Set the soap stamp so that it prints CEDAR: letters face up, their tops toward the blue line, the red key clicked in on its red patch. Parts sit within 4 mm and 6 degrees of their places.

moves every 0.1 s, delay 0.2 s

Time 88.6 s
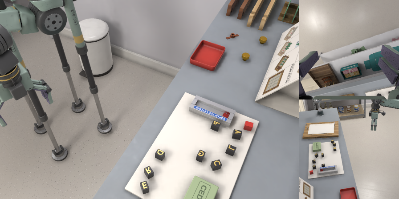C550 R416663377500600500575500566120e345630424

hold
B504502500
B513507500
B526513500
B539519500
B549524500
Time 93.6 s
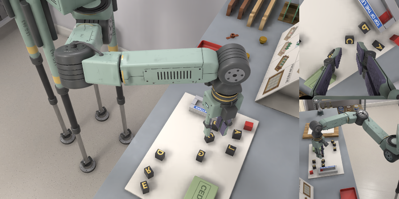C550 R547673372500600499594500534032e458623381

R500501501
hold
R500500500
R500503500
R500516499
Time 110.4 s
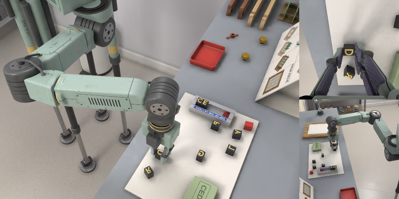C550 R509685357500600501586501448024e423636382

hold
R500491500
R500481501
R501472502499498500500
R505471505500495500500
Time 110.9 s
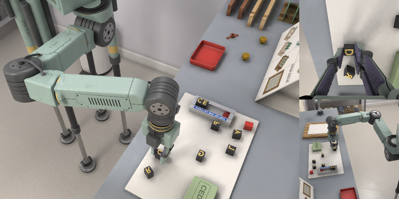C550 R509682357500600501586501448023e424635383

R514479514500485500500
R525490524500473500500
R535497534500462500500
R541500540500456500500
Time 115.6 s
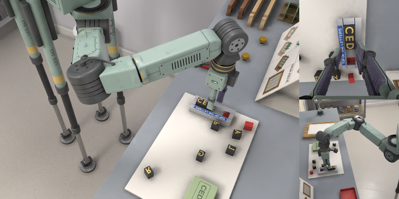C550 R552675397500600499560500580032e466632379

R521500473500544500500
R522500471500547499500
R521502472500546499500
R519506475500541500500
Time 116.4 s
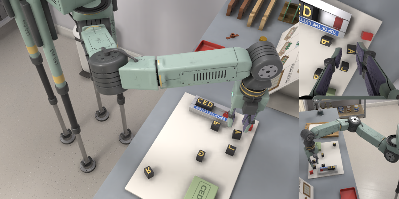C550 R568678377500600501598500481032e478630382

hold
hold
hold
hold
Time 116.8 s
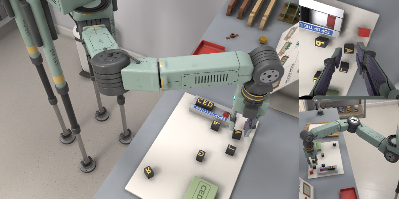C550 R568679376500600500597500477032e479630382

hold
R500507501
R500514501
R500514500
R500509500
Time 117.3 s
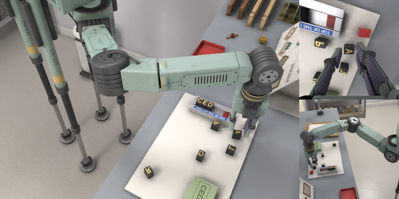C550 R568682376500600500597500477032e479631382

R500505500
hold
hold
R500500500500500500487
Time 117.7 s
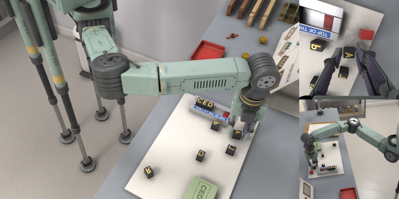C550 R568685376500600500597500477032e478632382

hold
hold
hold
hold
hold
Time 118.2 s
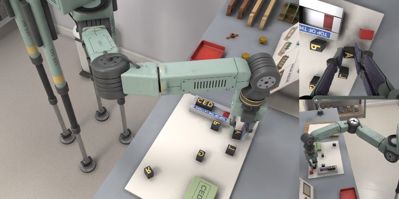C550 R568685376500600500597500477024e478632381

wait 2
R500490500
R500480500500501500500
R499472501500502500500
R498471503500506500500
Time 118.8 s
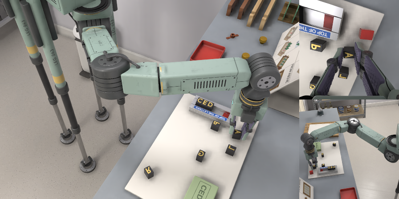C550 R568682376500600500597500477023e479631382

R496479507500517500500
R493489512500530500500
R489497517500543500500
R487499520501551500500e485494499
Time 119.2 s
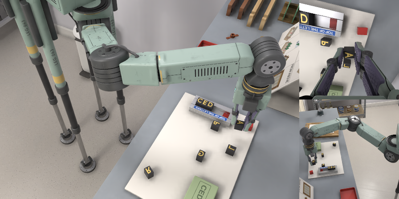C550 R567673378500600500592500461023e477625384

R486500520501554500500e485495499
R487500521501554500500e487501497
R486500521500556500500e487499498
R486501521500555500500e489504496
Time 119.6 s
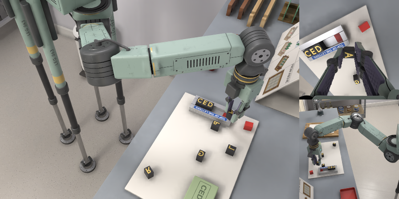C550 R562672386500600500543500410023e471623383

R488503519501549500500e491502497
R490505516501542500500e492498499
R494506510501528501500e495498500
R497504505500515500500e498505498
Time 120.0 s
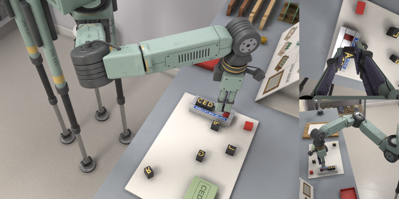C550 R556673395501600500471500404023e467623382

R499502501500505500500e499505498
hold
R500500500
hold
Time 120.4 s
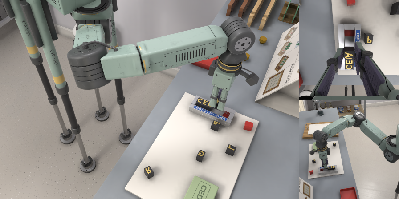C550 R555674397500600500452500412023e466624382

R500501500
R500502500
R500504500
R500505499
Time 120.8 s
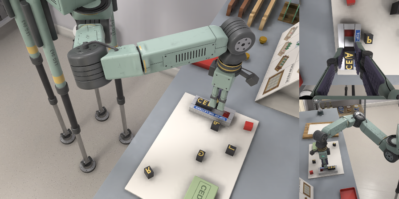C550 R555675397500600500452500412023e466624382

R500506499
R499506500
R499506501
R499505501
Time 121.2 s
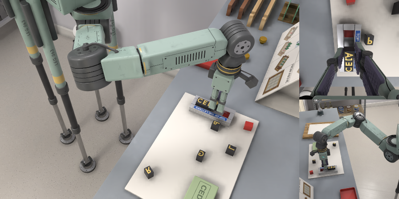C550 R555677397500600500452500412023e466625381

R499505501
R500505500
R500506500
R500506500
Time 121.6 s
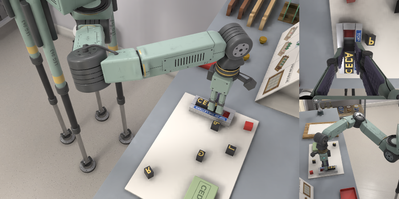C550 R554679397500600500452500412023e466626381

R500506500
R500506500
hold
hold
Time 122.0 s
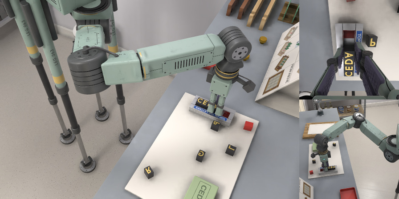C550 R554682397500600500452500412024e466627381

R500501500500500500510
R500501500500500500508
hold
hold
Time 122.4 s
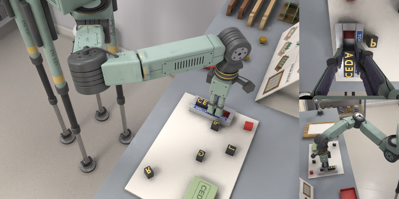C550 R555682397500600500452500412029e466627381

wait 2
R500495500
R500489500
R497484497500498500500
R492484492500495500500
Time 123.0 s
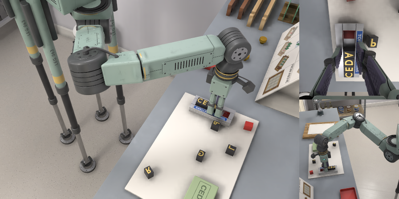C550 R554681397500600500452500412032e466626381

R481488481500489500500
R471494470500484500500
R462498462501479500500
R459500460500477501500
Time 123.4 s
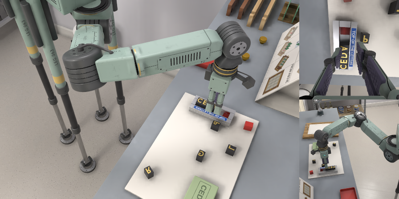C550 R549675391501600500462500407032e458626380

R457500458500476501500
R457501457500475501500
R457501457500475500500
R458501458500476500500e466500507
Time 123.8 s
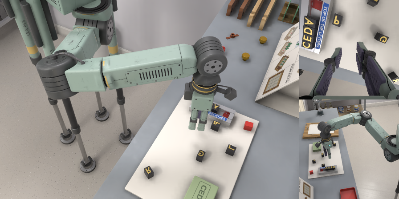C550 R532675374500600501495501400032e441632379

R457501457500476501500e468496509
R458501458499476501500e473502507
R462506462499478500500e478513503
R468510468500481500500e482507504
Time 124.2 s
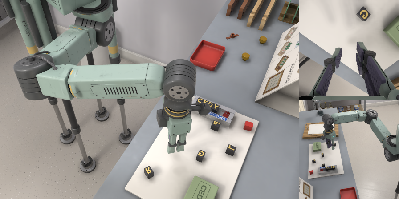C550 R514675356500600501530501404032e428633382

R480510480500487500500e488497505
R490507490499494500500e494493504
R497504497499498501500e498496502
hold
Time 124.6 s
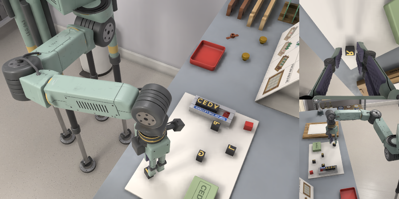C550 R502679345500600501551501414032e422634383

hold
hold
R500507500
R500513500
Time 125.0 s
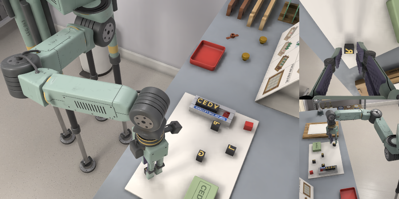C550 R502680345500600500552501414032e422634383

R500514500
R500510500
R500505500
hold
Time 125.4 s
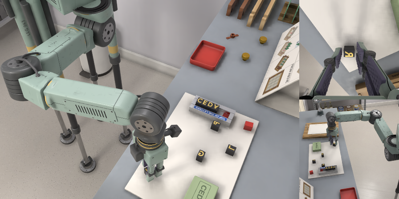C550 R502684345500600500552501414032e421636383

hold
R500500500500500500487
hold
hold
hold
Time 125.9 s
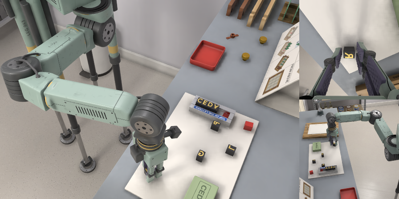C550 R502685345500600500552501414028e421636383

hold
hold
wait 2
R500491500
R500481501
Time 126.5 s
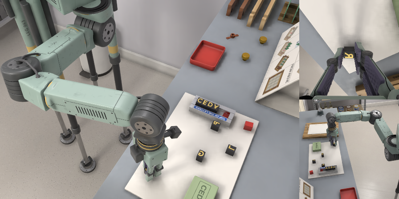C550 R502685345500600500552501414023e421636383

R502472502500501500500
R505470504500503500500
R516479513500508500500
R527490524500514500500
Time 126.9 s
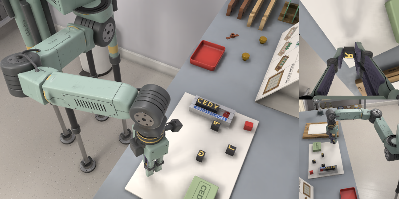C550 R503675345500600500550500413023e423631384

R539497534500520500500
R546499540500523500500
R549500542500525500500
R548500541500525499500
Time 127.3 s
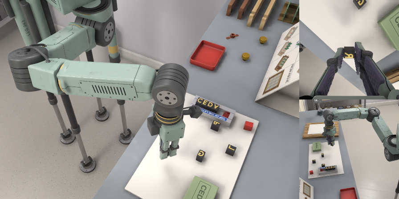C550 R518672358499600500526500403023e432626383

R548500542500525499500e538496496
R549500543500526499500e542502495
R549501543500526499500
R548501542500526499500e547501500
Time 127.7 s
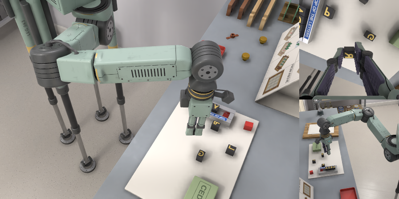C550 R538672376500600500489500401023e449623381

R542502537500523500500e543505501
R536505531501519500500
R524505520500513499500
R512504511500507499500
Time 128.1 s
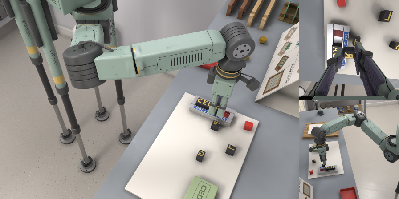C550 R556673392499600500458500409023e467623382

hold
R501501500
hold
hold
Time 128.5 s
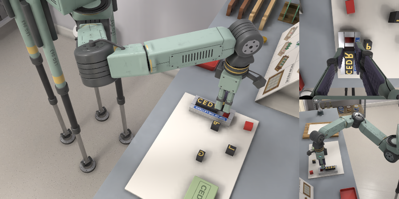C550 R559674395500600500452500412023e470623383

hold
R499502499
R499504499
R500505499
R500505500
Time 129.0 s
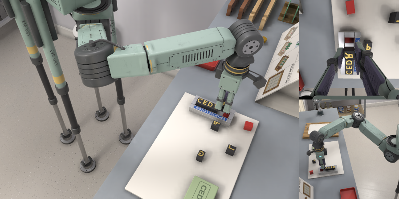C550 R559675394500600500452500412023e470624383

R499505501
R499506501
R498506501
R499505500
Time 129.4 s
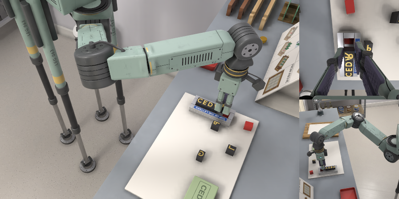C550 R559677395500600500452500412023e470625382

R499505500
R500506500
R500506500
R500506500
